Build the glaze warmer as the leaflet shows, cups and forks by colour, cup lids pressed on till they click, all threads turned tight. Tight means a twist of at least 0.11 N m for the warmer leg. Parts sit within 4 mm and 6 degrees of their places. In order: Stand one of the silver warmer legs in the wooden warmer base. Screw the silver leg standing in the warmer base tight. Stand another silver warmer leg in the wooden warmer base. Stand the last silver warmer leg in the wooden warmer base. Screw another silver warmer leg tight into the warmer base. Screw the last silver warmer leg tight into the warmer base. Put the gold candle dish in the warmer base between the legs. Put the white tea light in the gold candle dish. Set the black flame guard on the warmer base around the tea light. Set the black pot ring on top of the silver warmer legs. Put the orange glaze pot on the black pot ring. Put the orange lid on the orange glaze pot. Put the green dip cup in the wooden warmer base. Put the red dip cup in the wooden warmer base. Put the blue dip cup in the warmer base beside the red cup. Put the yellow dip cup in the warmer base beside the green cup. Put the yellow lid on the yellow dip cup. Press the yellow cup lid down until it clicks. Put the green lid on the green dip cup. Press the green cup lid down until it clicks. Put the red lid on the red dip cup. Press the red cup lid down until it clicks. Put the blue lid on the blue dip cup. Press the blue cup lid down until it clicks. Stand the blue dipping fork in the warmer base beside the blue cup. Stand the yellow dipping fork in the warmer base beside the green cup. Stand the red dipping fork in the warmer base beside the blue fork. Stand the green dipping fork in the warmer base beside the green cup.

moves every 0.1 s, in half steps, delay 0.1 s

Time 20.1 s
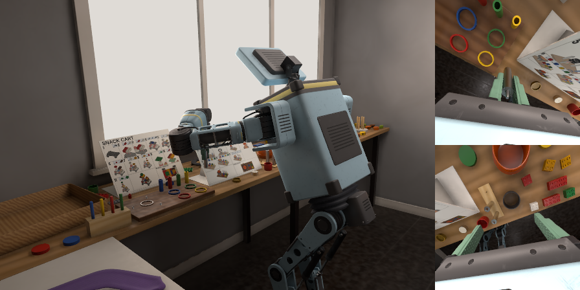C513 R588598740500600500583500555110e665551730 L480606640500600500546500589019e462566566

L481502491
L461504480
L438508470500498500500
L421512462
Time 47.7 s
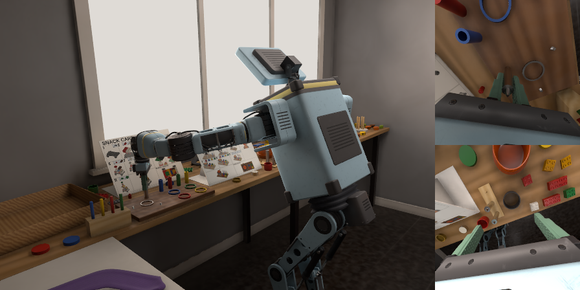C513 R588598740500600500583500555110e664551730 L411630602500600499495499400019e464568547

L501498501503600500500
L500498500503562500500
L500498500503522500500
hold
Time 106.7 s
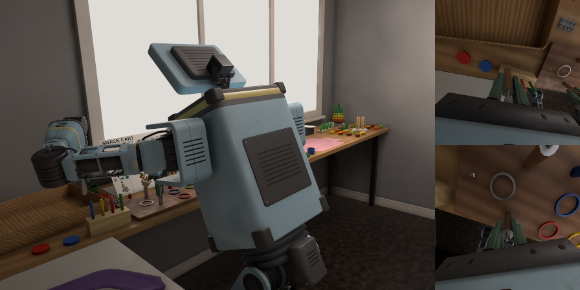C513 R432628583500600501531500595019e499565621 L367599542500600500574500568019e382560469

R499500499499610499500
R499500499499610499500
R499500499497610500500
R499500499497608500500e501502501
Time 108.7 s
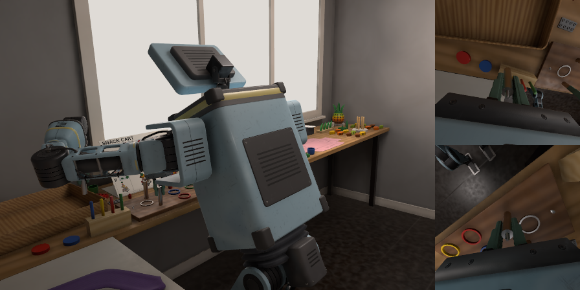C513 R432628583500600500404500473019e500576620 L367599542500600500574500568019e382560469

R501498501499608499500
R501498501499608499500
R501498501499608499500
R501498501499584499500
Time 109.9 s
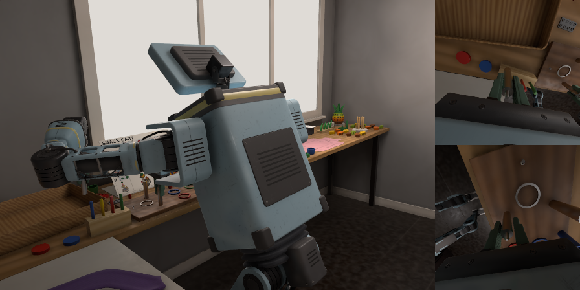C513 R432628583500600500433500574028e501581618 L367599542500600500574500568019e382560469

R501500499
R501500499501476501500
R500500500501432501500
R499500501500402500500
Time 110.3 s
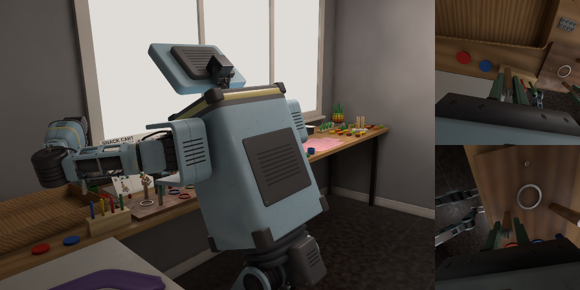C513 R432628583500600500423500564027e501581618 L367599542500600500574500568019e382560469

R499500501499396501500
R499500499499394501500
R499500499501394501500
R499500499501394501500
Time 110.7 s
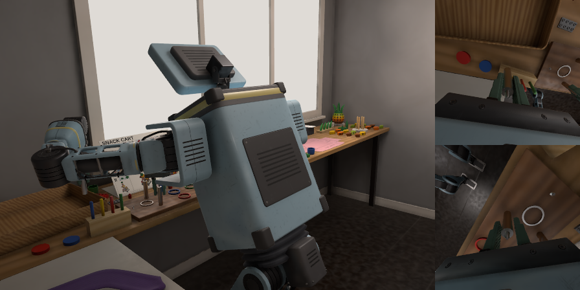C513 R432628583500600499401500489027e501577620 L367599542500600500574500568019e382560469

R500500500500394503500
R500500500499394501500
R500500500500394500500
R499498499501394501500
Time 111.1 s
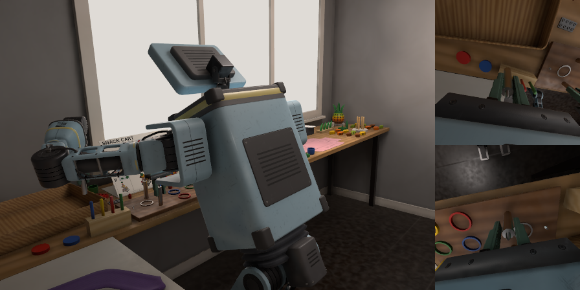C513 R432628583500600500438500421027e500574620 L367599542500600500574500568019e382560469

R499500499500394503500
R499500499499394501500
R500500500500394500500
R500500497501392501500
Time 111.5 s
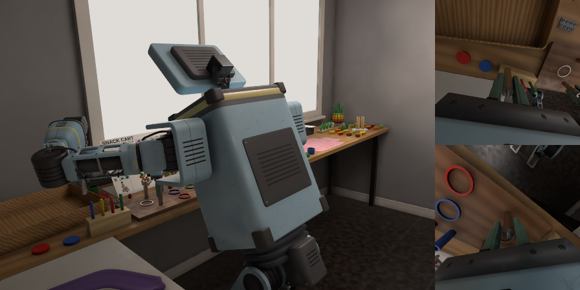C513 R432628583500600500514500401027e500571621 L367599542500600500574500568019e382560469

R500500497500394503500
R501498499499394501500
R501500501500394500500
R500500500501394501500
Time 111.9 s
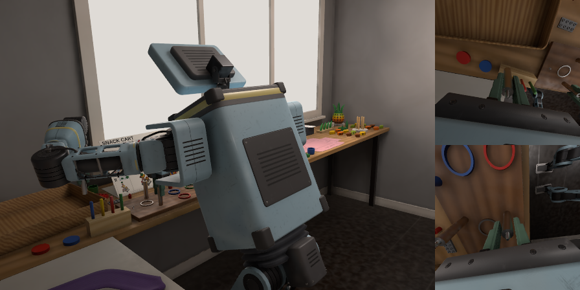C513 R432628583500600500581500442027e499569621 L367599542500600500574500568019e382560469

R501500499500394503500
R501500499499394501500
R501500501500394500500
R500500500501392501500
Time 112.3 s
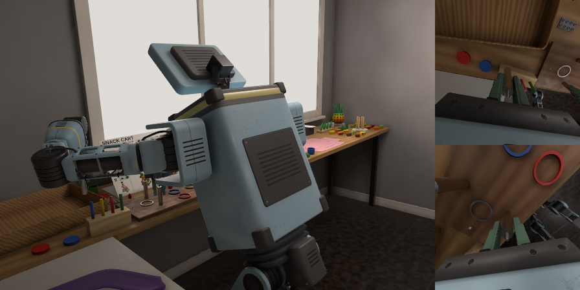C513 R432628582500600499598500518027e499568621 L367599542500600500574500568019e382560469

R500500500501394501500
R503500500500394500500
R501500501500394500500
R501500501500418503500
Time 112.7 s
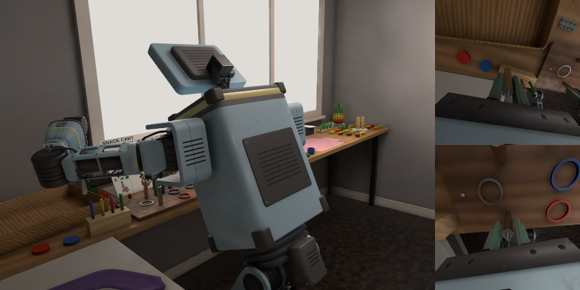C513 R432628582500600500555500584027e499566621 L367599542500600500574500568019e382560469

R500498500499460501500
R500498500500490500500
hold
R500500500500500500485
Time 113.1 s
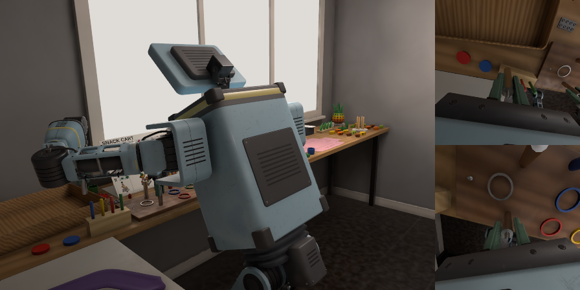C513 R432628583500600500530500595027e499565621 L367599542500600500574500568019e382560469

hold
hold
hold
R500502500500524500500
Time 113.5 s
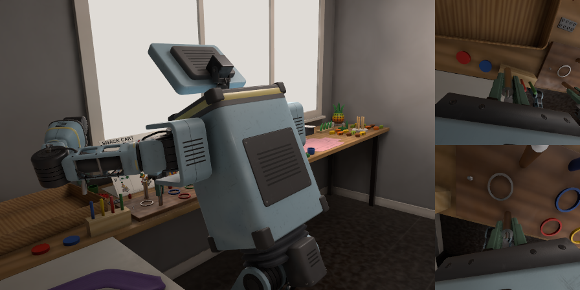C513 R432628583500600500530500596019e499565621 L367599542500600500574500568019e382560469

R500500500499566499492
R499500499499596499500
R499500499499604499500
R499500499499604499500
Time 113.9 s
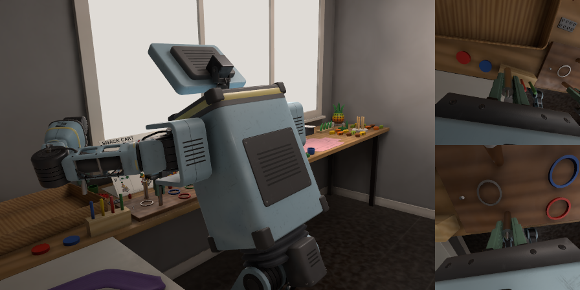C513 R432628582500600500574500568019e499566621 L367599542500600500574500568019e382560469

R499500499499606499500
R499500499499606499500
R499500501499606499500
R499500501499604499500e501502499
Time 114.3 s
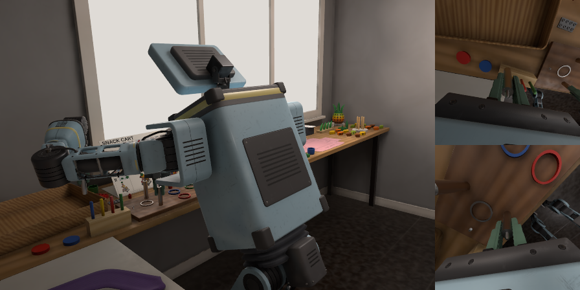C513 R432628582500600500600500495019e499568621 L367599542500600500574500568019e382560469

R499500501499604499500
R499500501499606499500
R499500501499606499500
R499500501499606499500
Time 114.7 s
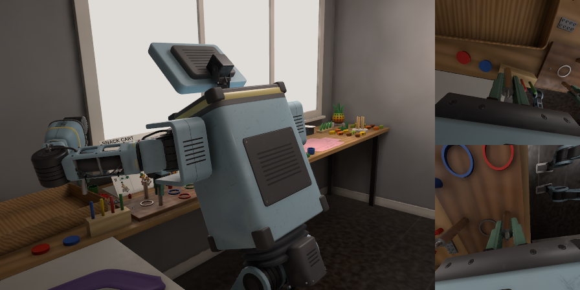C513 R432628582500600500566500425019e499569620 L367599542500600500574500568019e382560469

R499500501499604499500
R500500503499606499500
R500500503499608499500
R501500501497582497500
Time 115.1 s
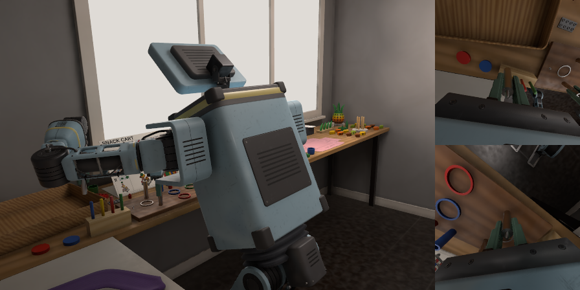C513 R431628583499600501494501400020e499571620 L367599542500600500574500568019e382560469

R501500501497540497500
hold
hold
hold
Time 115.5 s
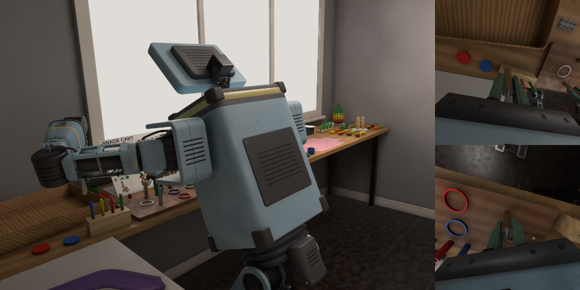C513 R431628583500600500467500406019e499572620 L367599542500600500574500568019e382560469

hold
R501500501499502501514
hold
hold
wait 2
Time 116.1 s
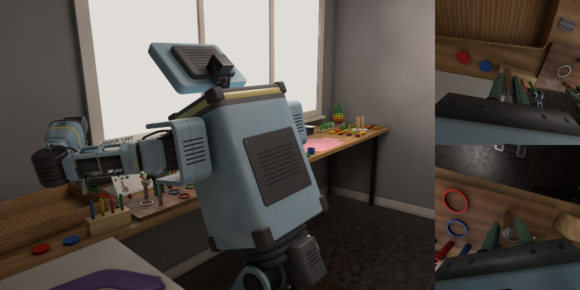C513 R432628583499600500466500406033e500572620 L367599542500600500574500568019e382560469

hold
hold
R500482500 L509504508500494500500
R500460500 L519508518500486500500
R500438500500498500500 L532514527500478500500
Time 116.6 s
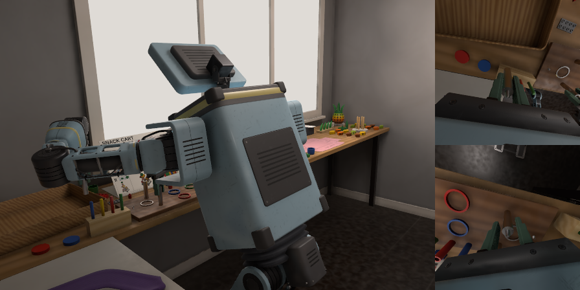C513 R432625583499600500466499406033e500572620 L368600544500600500571500570019e382560469

R504430504500494500500 L541520536500472500500
R520442519500484500500 L546524541500468500500
R542464537500472500500 L549524544500466500500
R561488555500466500500 L551522545499466499500
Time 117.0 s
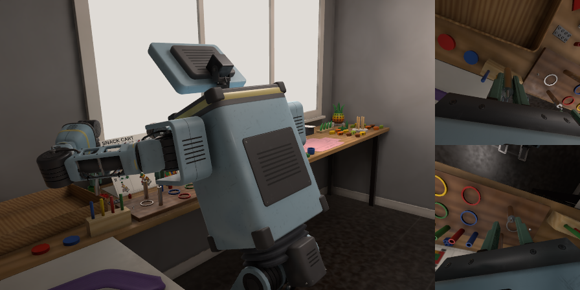C513 R435612586499600500475500403033e501565623 L377604552499600500554500584019e382563475

R572506563500466500500 L549522547500466497500
R577514567500466500500 L548524545501466499500
R577516567501466499500 L549524544500466500500e507510542
R577516567501466499500 L549524544500464500500
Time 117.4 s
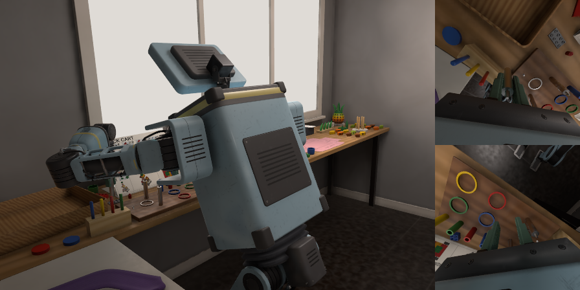C513 R450613600499600500501500400033e517565634 L388610562500600500531500595019e383567485

R577516567500466500500 L546522544500464500500
R577516567500466500500 L546522541500468500500
R577514567499466499500 L542518540500470500500
R578514569499466499500e594492517 L532514530501476499500
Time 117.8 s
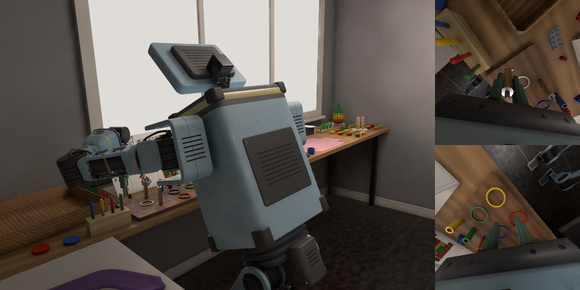C513 R467617615499600500527500404033e537566642 L398614571500600500506500600019e386570495

R577516567500466500500 L522510518501484499500
R577514567503466500500 L512506508
R577514567501466499500 L503500503
R577516567500466500500
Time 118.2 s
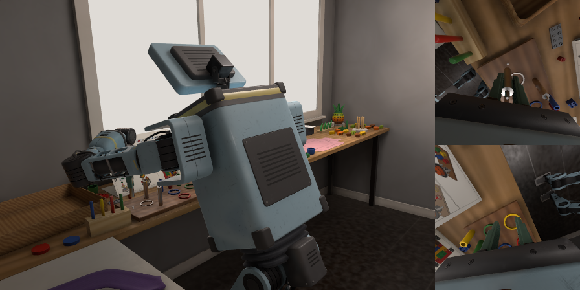C513 R484620630500600500551500414033e558565645 L402616575500600500496500600019e387572500

R575516569500466500500
R572514566501468499500
R568512559501470499500
R552510544500476500500
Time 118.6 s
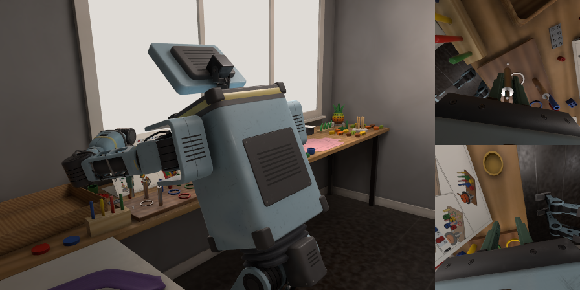C513 R501623644500600500570500429033e576564642 L402616575500600500496500600019e387572500

R535508530500484500500
R517504517500492500500
hold
hold
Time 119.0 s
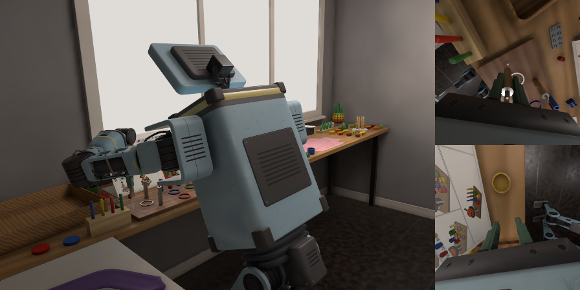C513 R507625650500600499577500437033e584563640 L402616575500600500496500600019e387572500

hold
L499514501
L499530501499500501500
L499540501
L499540501
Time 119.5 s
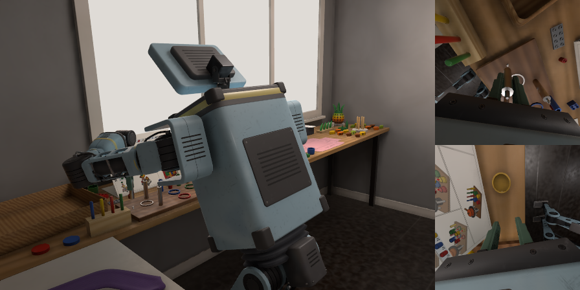C513 R507625650500600499577500436033e584563640 L402620575500600500496500600019e388574500

L499534501e503508497
L500522500
L500516500
L500518500500498500500
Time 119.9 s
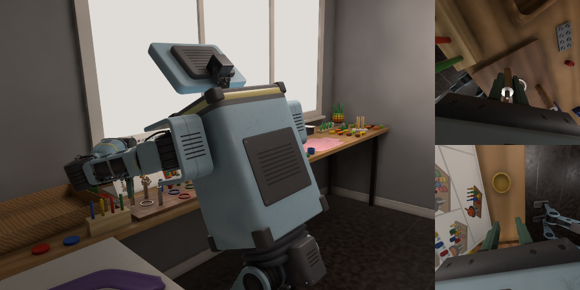C513 R507624650500600499577500436033e584563640 L402626576500600500496500600019e389576500

hold
L500502500
hold
hold
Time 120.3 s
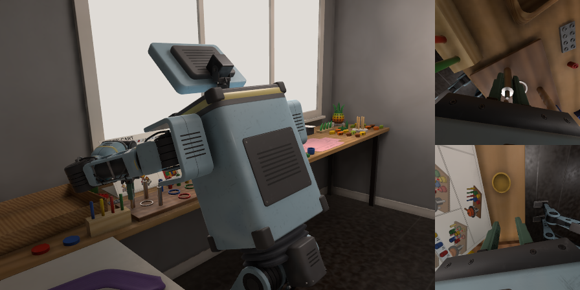C513 R507625650500600499577500436033e584563640 L402629575500600500495500600019e389577500

L500500500500516500500
L500504500500538500500
L500504500500566500500
L500504500500590500500
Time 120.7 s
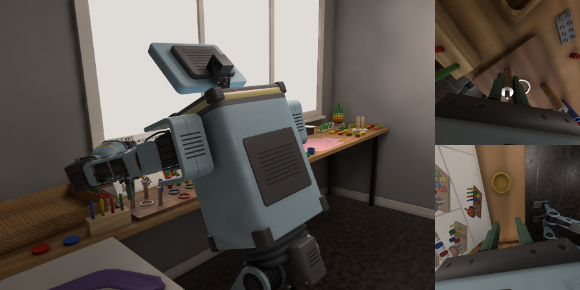C513 R507624650500600499577500436033e584563640 L402629575499600500515500599019e389577500

L500504500501602499500e496488499
L500504500501604499500
L500504500500602500500
L501504499500602500500e497488500
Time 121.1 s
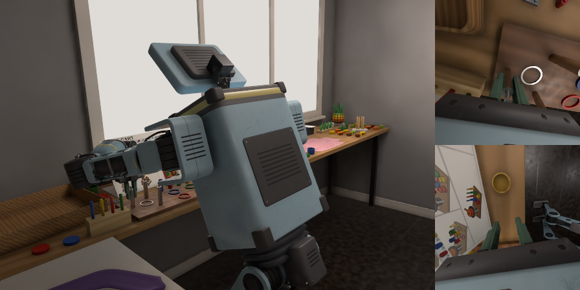C513 R507625650500600499577500436033e584563640 L402629576500600500579501562019e388575500

L501504499501604499500
L501504499501604499500
L501504499501604499500
L500504500501602499500e497490500
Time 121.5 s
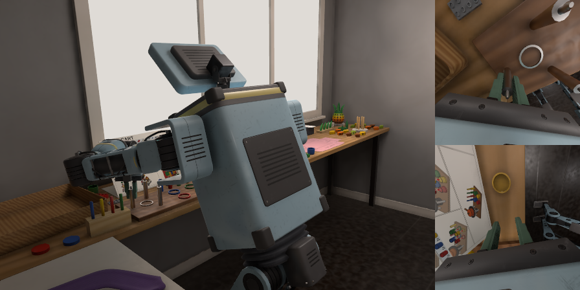C513 R507625650500600499577500436033e584563640 L402629576499600499599500488019e388572501

L499504499501602499500
L499504499501604499500
L499504499501604499500e497490497
L499504499501602499500
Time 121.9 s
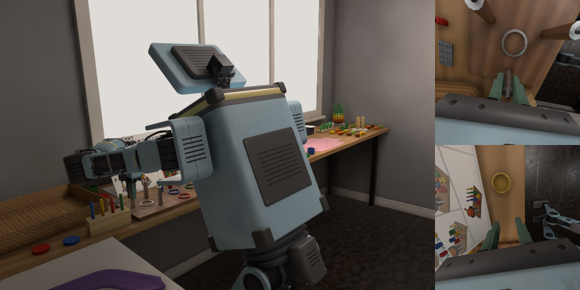C513 R507625650500600499577500436033e584563640 L402629576499600499562500422019e387571501

L499504499501602499500
L499504499501604499500
L499504499501604499500e499490499
L499504499501602499500
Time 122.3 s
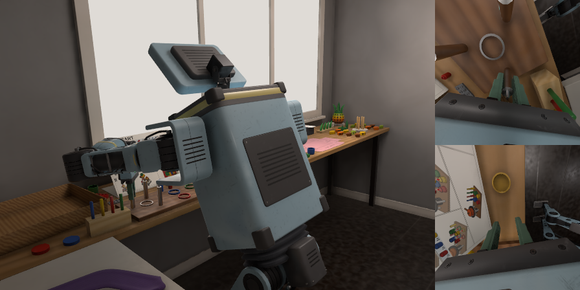C513 R507625650500600499577500436033e584563640 L402629575500600500489500401019e387569501

L497504500501602499500
L497504500501604499500
L497504500501604499500e497492500
Re499494501 L499504501501604499500
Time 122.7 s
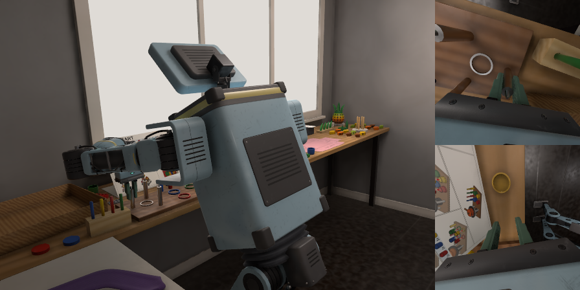C513 R507625650500600499577500436033e584563640 L402629575500600499422499437019e387567501

L499504501501604499500
L499504501501596499500
L499504501501560499500
hold
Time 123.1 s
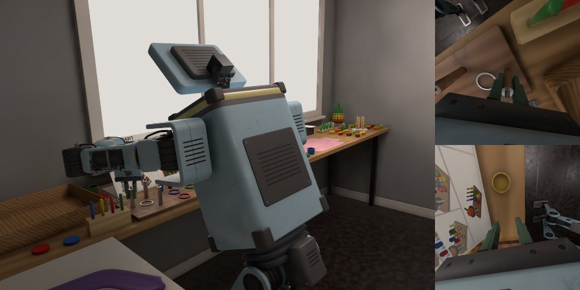C513 R507624650500600499577500436033e584562640 L402629575499600499400499504019e387566501

hold
L501504501501500499500
hold
L500504503501500499510
L500504503501498499508
hold
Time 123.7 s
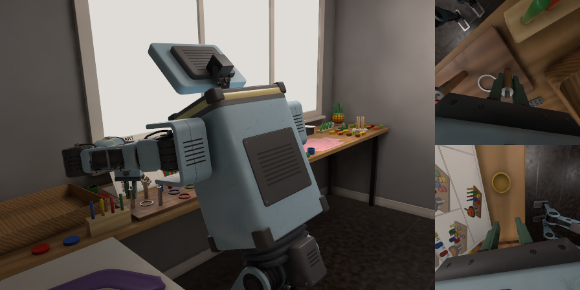C513 R507625650500600499577500436033e584562640 L402629575499600499400499508025e387566501

hold
L500500497500492500500
L501500499500454500500
L500500500500414500500e500500500
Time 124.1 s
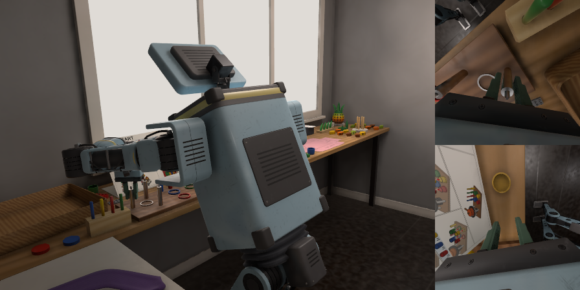C513 R507625650500600499577500436033e584562640 L402630575500600500400500505027e387566501

L500500500500396500500
L500500500500392500500
L500500500499392499500
L500500500499392499500e501504501
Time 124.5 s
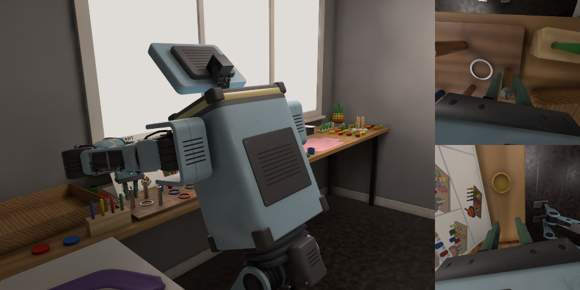C513 R507625650500600499577500436033e584562640 L402630575500600500422500438027e387567500

L501500501499392501500
L501500501499392501500
L500500500499390499500
L499500501499390499500e500506500
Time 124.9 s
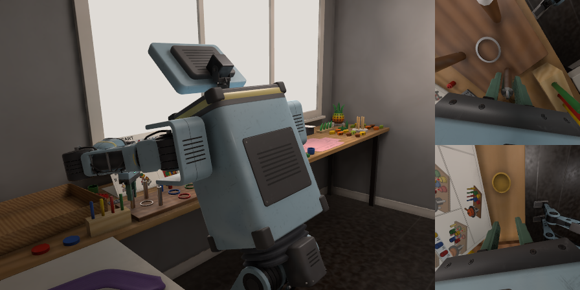C513 R507625650500600499577500436033e584562640 L402630575499600500492500400027e387569500

L499500501500392500500
L500500500500392500500
L500500500500392500500
L500500500499392499500e501504501
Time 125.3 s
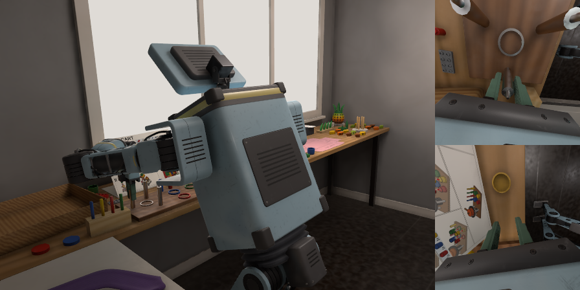C513 R507625650500600499577500436033e584563640 L402630576500600500568500426027e387571500

L500500500499392499500
L499500501499390501500
L500502500499390501500
L500500500500392500500e501508499
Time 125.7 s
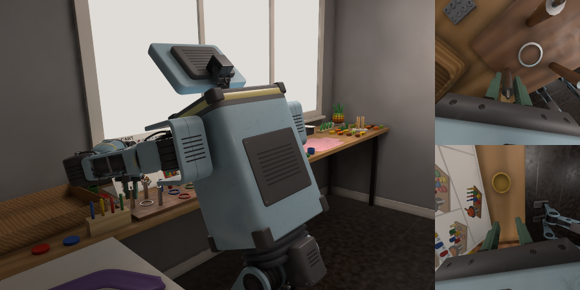C513 R507625650500600499577500436033e584562640 L402630576500600500600500500027e388572500

L500500500500392497500
L499500499499392499500
L499500499500392500500
L500500500500392500500e501508499
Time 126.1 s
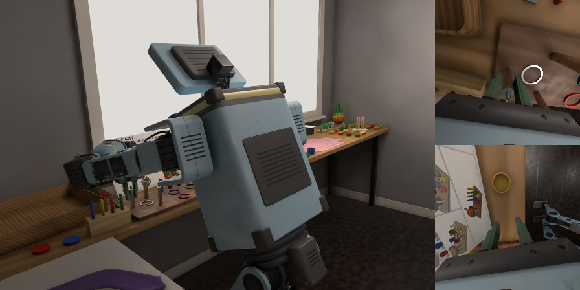C513 R507625650500600499577500436033e584563640 L402630575500600499568500573027e388575500

L500500500500390500500
L500500500500392500500
L501500499499392499500
L500500500499392499500e504510501
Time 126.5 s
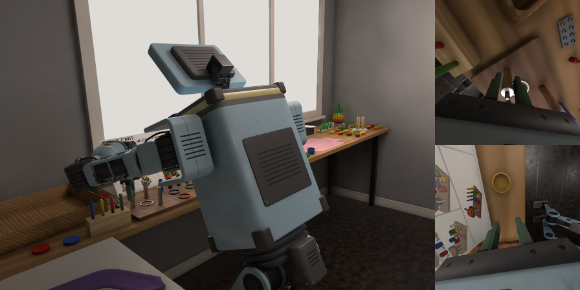C513 R507625650500600499577500436033e584563640 L402630575500600500493500600027e389578500

L500500500500392500500
L500500500500398500500
L500502500500438500500
L500500500500478500500
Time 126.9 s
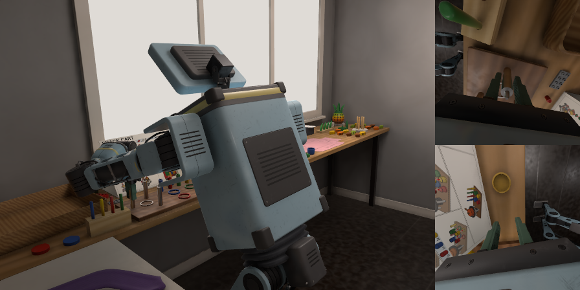C513 R507625650500600499577500436033e584562640 L402630575500600500423500564027e390581500

hold
L500500500500500500485
hold
hold
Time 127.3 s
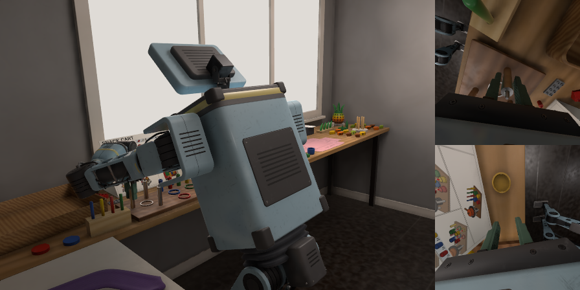C513 R507625650500600499577500436033e584562640 L402630575500600500417500556022e390581500

hold
L497500500500508500500
L497500500500546500492e496488502
L499500501500586500500
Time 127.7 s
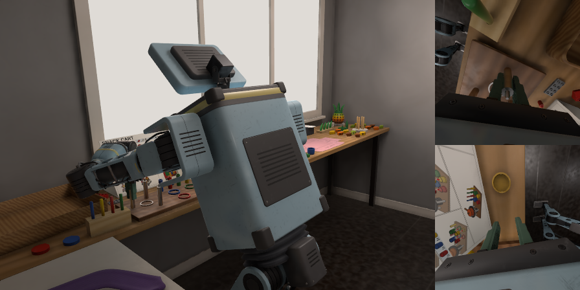C513 R507625650500600499577500436033e584562640 L402630575500600500419500558019e390581500

L499500501501606501500
L499500501501610501500e496482502
L499500501501610501500
L499500501501610501500
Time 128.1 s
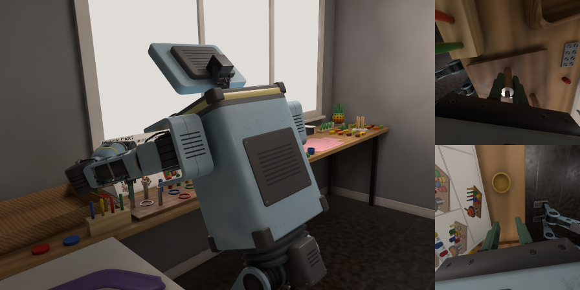C513 R507624650500600499577500436033e584562640 L402630575500600500478500598019e389578500

L499500501501610501500
L499500501501610501500e494484500
L500500500501610501500
L500500500503610500500
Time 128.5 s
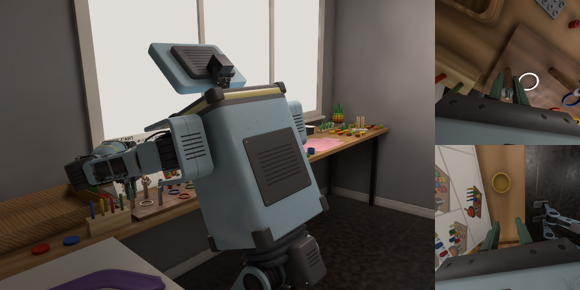C513 R507625650500600499577500436033e584562640 L402630575500600499557501582019e388575500

L500500500503608500500
L500500500503608500500e497486500
L500500500503610500500
L500500500503610500500
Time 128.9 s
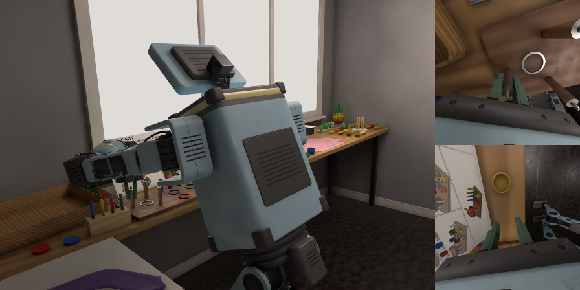C513 R507624650500600499577500436033e584562640 L402630576500600499599501513019e388573501

L500500500501610499500e497488497
L500500500501608499500
L500500500501608499500
L500500500501610499500
